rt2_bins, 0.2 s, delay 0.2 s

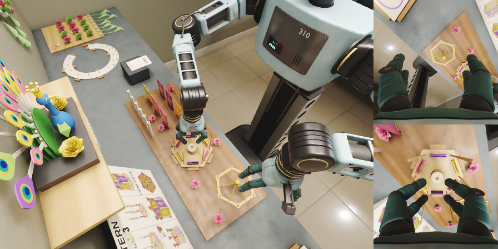R 487 -3 118, 1 0 -100, -88 48 -1, 33, tips 19 -25 131, 19 25 131, -19 24 131, -19 -24 131. L 441 294 249, 0 0 -100, 74 -67 1, 112, tips 19 66 131, 19 -66 131, -19 -66 131, -19 66 131. Base. Camera 709 322 789, -30 -47 -83, -85 53 0

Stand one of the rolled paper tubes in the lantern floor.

0 140 113 134 128 127 155 181 128 128 128 128 128 128 128 128 128 128 128 128 128 128 128 128 128 128 0 128 128 128 128 128 128 128 128 128 128 128 128 128 128 128
